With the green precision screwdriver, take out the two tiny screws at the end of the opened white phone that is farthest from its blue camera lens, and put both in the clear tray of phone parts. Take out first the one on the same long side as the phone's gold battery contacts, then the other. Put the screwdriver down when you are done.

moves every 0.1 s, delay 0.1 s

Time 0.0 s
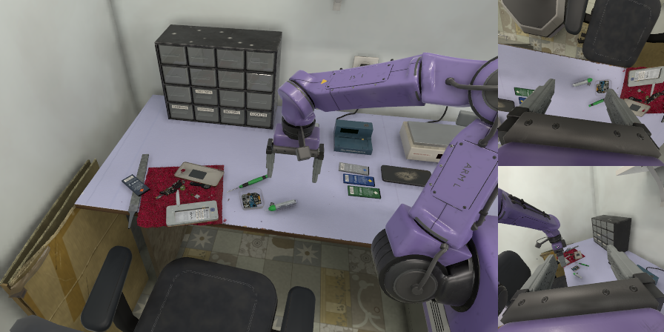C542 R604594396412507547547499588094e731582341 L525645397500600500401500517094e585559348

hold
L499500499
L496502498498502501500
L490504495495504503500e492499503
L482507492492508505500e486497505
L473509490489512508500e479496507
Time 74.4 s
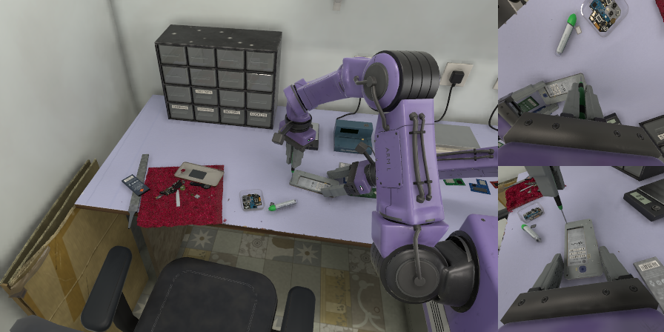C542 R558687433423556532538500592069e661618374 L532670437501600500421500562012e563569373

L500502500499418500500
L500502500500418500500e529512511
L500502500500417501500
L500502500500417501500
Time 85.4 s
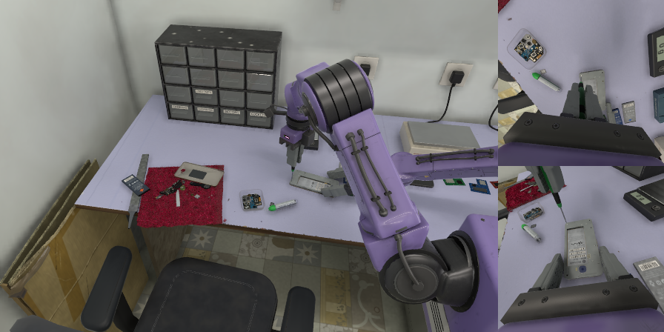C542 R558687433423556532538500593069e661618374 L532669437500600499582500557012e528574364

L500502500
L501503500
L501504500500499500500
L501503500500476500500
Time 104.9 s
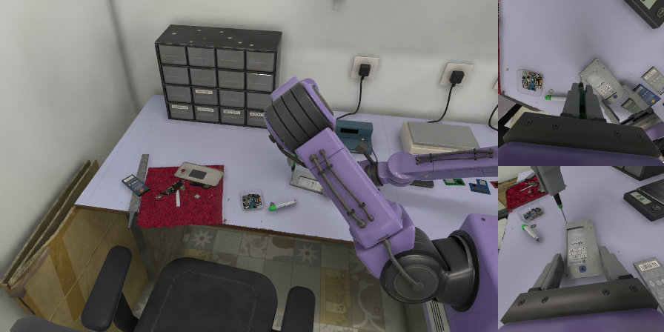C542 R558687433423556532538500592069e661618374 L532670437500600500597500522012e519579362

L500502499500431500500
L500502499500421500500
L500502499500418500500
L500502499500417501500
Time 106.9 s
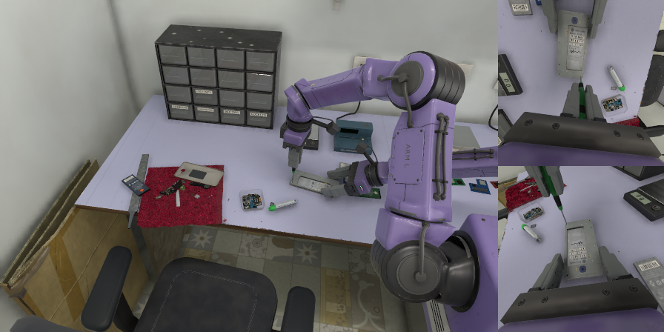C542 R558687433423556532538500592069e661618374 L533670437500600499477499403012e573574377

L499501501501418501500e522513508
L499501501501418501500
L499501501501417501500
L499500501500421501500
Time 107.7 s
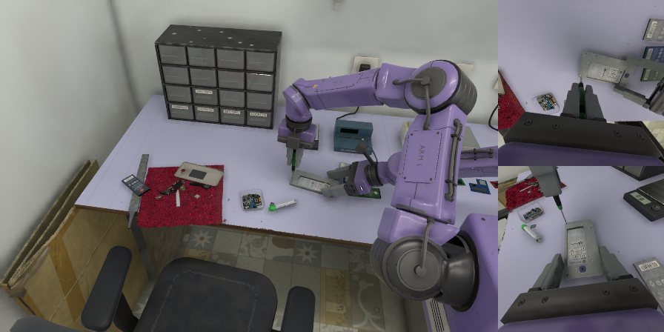C542 R558687434423556532538500592069e661618374 L532669437500600500595500469012e582579379

hold
hold
hold
L500500500500525500500
L500500499500549500500
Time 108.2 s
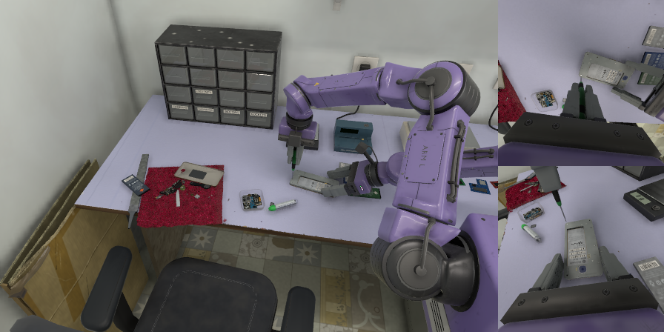C542 R558687434423556532538500592069e661618374 L532668437500600500596500471012e583579379

L500500499500571500500e488490495
L500500499500579500500
L501500500500581500500
L501500500500582500500
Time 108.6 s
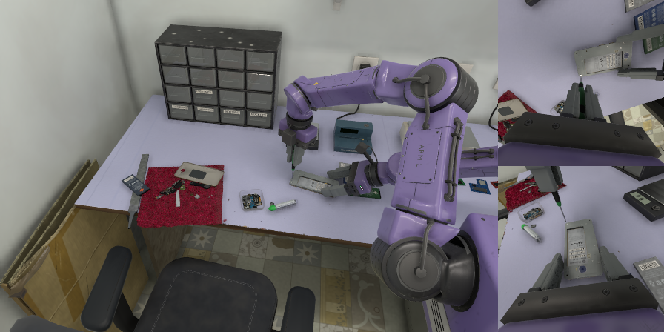C542 R558687433423556532538500592069e661618374 L532668437500600500553500415012e578575377

L500500500500582500500e480489493
L500500500500582500500
L500500500500582500500
L501500500499582500500
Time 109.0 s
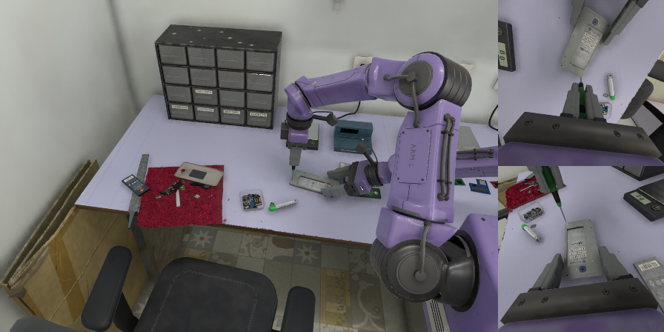C542 R558687433423556532538500593069e661618374 L532668437500600500467500405012e571572375

L500499500499581500500e473491492
L500499500499581500500
L500500500500581499500
L500500500500582499500
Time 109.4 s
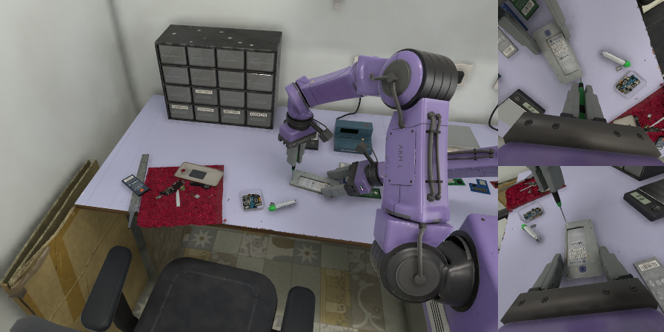C542 R558687433423556532538500593069e661618374 L532668437500600500411499455012e565569373

L500500499500582499500
L500500500500582500500e467497490
L500500500500582500500
L500500500500581500500
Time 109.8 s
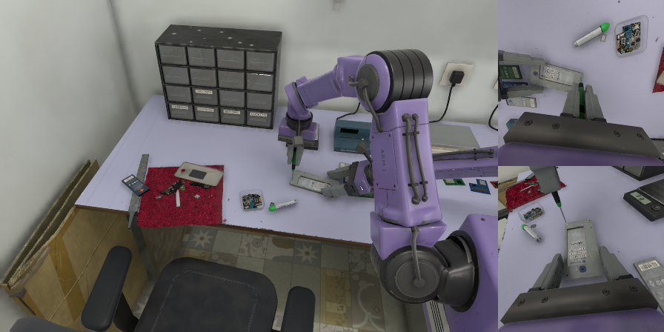C542 R558687433423556532538500593069e661618374 L532668437500600500414500551012e551567369

L500500500500581500500
L500500500500581500500
L500500500500582500500
L500500500500582500500
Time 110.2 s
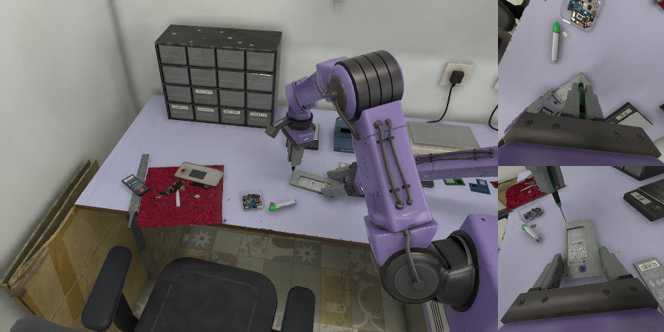C542 R558687433423556532538500593069e661618374 L532668437500600499486501599012e539569366

L500500500500582499500
L500500500500581499500
L500500500500581499500
L500500501501577500500
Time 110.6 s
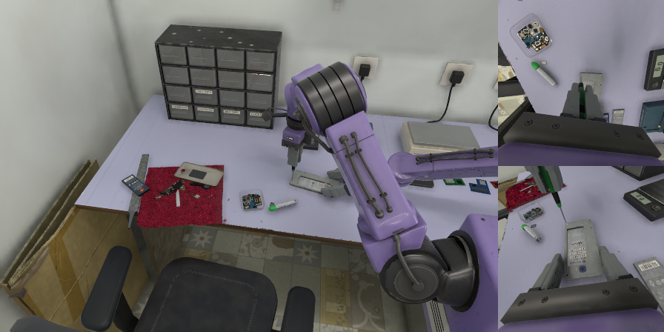C542 R558687433423556532538500593069e661618374 L532668437500600499568501573012e525575363

L500501501501557500500
L500502500
L500504500
L501505500500499500500
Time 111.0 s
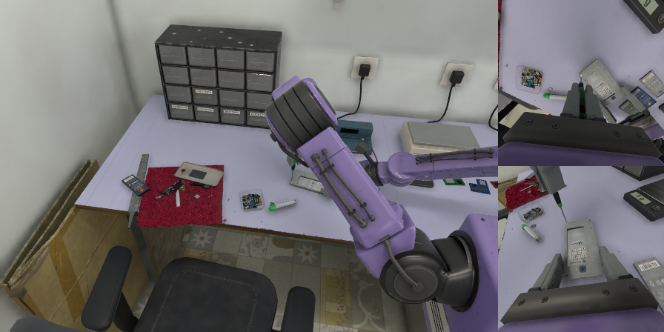C542 R558687433423556532538500593069e661618374 L532669437500600500598500522012e519579362

L501504500500476500500
L501503500500451500500
L500502499500431500500
L500502499500421500500
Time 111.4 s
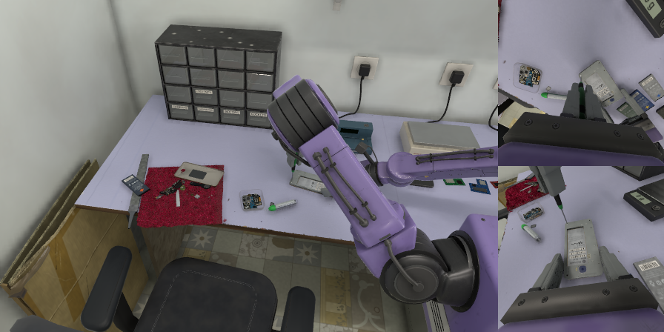C542 R558687433423556532538500592069e661618374 L532670437500600500588500547012e524576363

L500502499499418500500
L500502499499417500500
L500502500499417500500
L500502500500417500500
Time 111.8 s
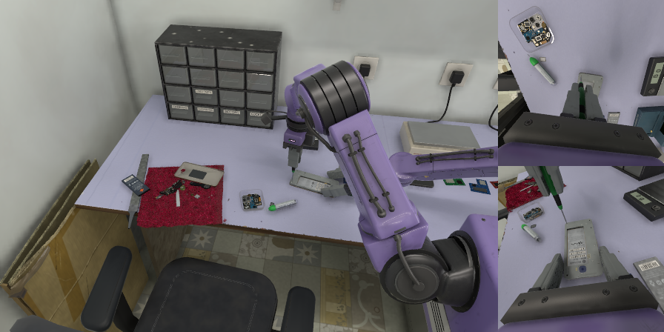C542 R558687433423556532538500592069e661618374 L533670437500600500521500598012e536570366

L499502500500417500500
L500501501500417501500
L500501500500418501500
L500501501499418501500
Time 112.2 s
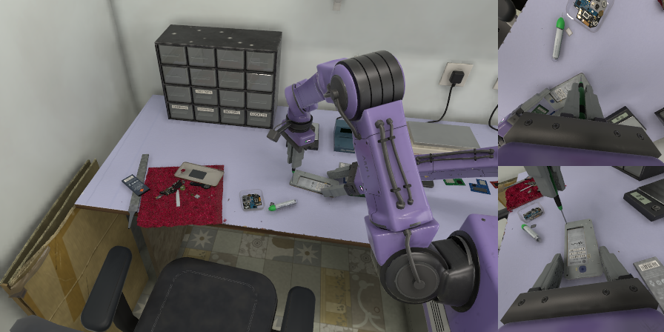C542 R558687433423556532538500592069e661618374 L533670437501600500446500584012e545568368

L500501500500418500500
L499501501500418500500e539505513
L499501501500418501500
L499501501500418501500
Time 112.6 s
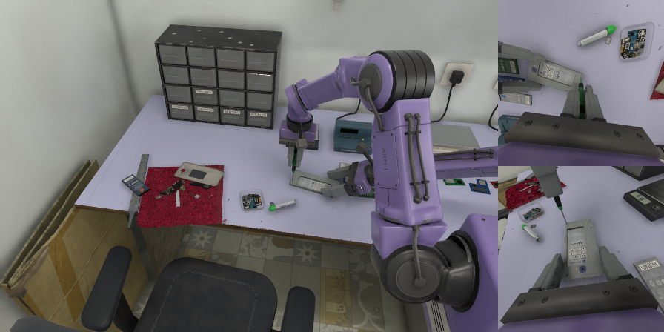C542 R558687433423556532538500592069e661618374 L533670437501600500400501500012e561569372

L500501501500418501500
L500501501500418501500
L500501500500418501500
L499501500500418501500
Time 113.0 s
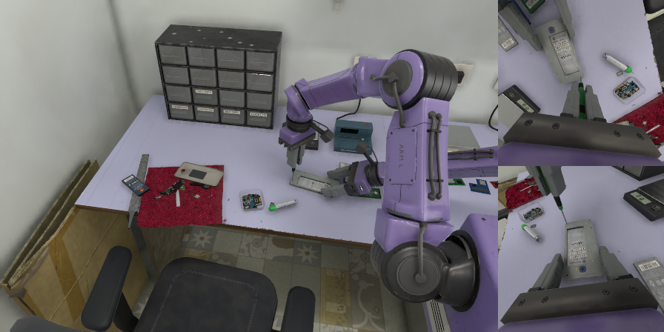C542 R558687433423556532538500592069e661618374 L533670437500600500437500422012e570572375

L499501500500418501500e526513508
L499501500500418501500
L499501500500418501500
L499501501500419501500
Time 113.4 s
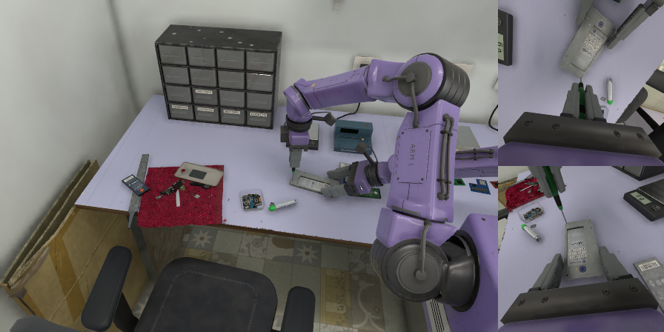C542 R558687433423556532538500592069e661618374 L533670437501600499521499402012e577576378

L499501500500418501500e519513506
L499501500500422501500
L500497500500443501500
L500493500500467501500
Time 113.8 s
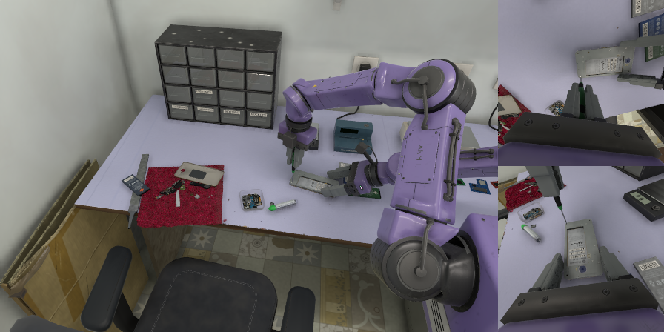C542 R558687434423556532538500592069e661618374 L532670437501600499588499453012e582579379

L500492500
hold
L500497500
hold
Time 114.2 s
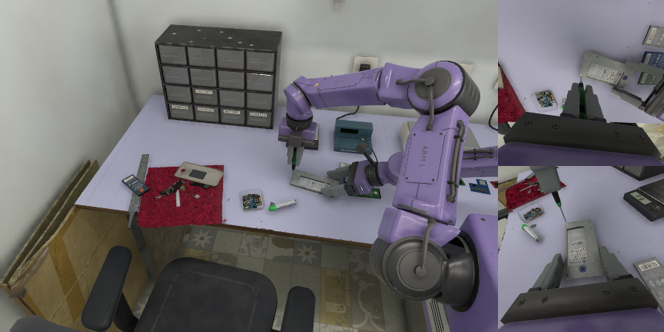C542 R558687434423556532538500592069e661618374 L532668437500600500596500471012e582579379

hold
hold
L500500500500525500500
L500500500500550500500e493495497
L500500500500571500500
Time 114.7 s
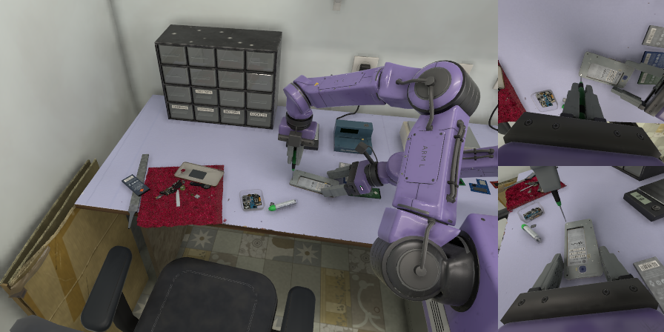C542 R558687434423556532538500593069e661618374 L532668437500600500592500461012e581578378

L500500500500579500500
L500500500500581500500
L500500500500581500500e483488494
L500500500500581500500
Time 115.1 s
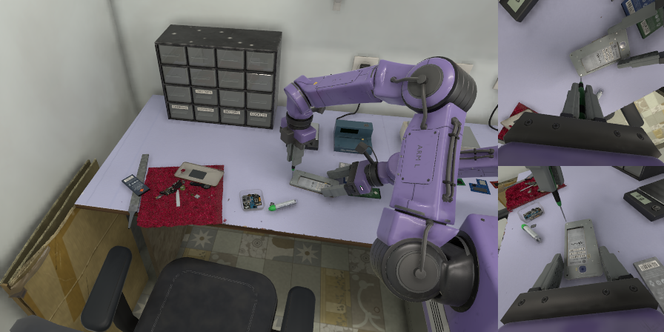C542 R558687434423556532538500593069e661618374 L532668437500600500533500406012e576574377

L501500500500582500500
L501500500500582499500
L500500499500582500500e476490492
L500500499500582500500
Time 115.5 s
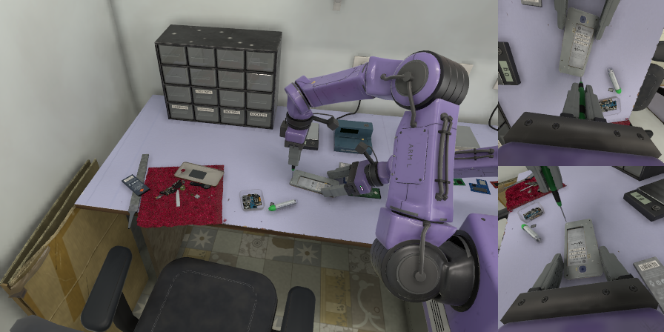C542 R558687434423556532538500593069e661618374 L532668437500600500447500415012e569571374

L500500500500582500500
L500500500500582500500
L500500500500581500500
L500500500500581500500
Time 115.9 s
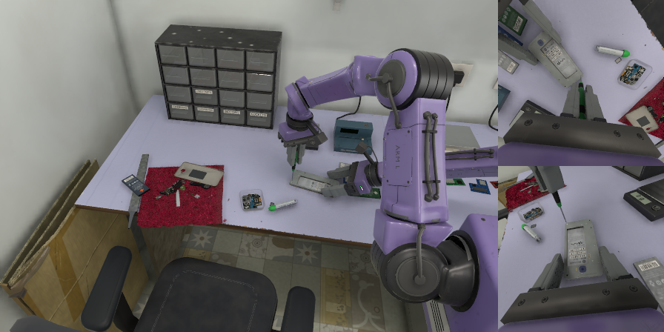C542 R558687433423556532538500593069e661618374 L532668437500600500401500487012e560568371

L500500500500581500500
L500500500500582500500e465499490
L500500500500582500500
L500499500500582500500
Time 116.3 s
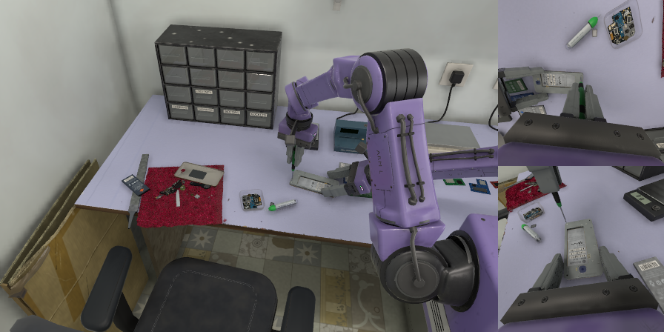C542 R558687433423556532538500593069e661618374 L532668437500600500428500569012e548567368

L501500500500582500500
L500499500500581500500
L500500500500581500500
L500500500500581500500
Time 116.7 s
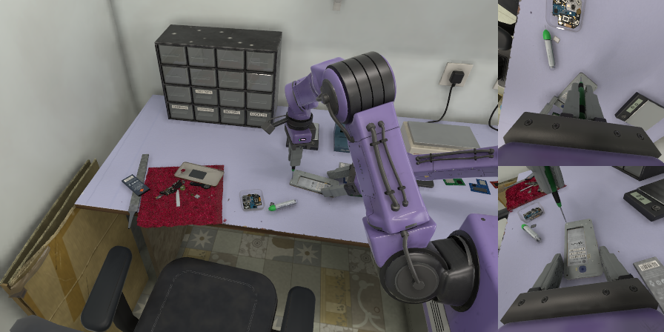C542 R558687433423556532538500593069e661618374 L532668437500600500508500600012e536570365

L500500500500582500500
L500500501500582500500
L500500501500577500500
L500501501500556500500
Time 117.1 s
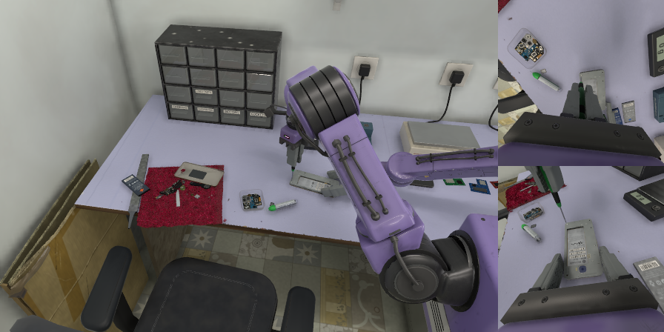C542 R558687433423556532538500593069e661618374 L532668437500600499583501556012e523576362

L500503500500532500500
L500504500
L501506499500500500500
L501505499500476500500
